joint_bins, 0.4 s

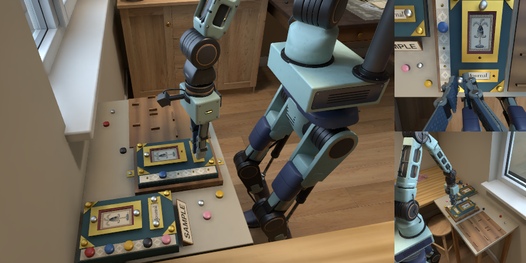R joints -35 32 -12 124 15 26 -1, 387 170 85, 0 1 -100, 23 -97 0, 13. Torso joints 407. Base. Camera 509 729 632, -16 -75 -65, -98 21 0

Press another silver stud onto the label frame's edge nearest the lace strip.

133 130 130 131 129 123 124 0 128 128 128 128
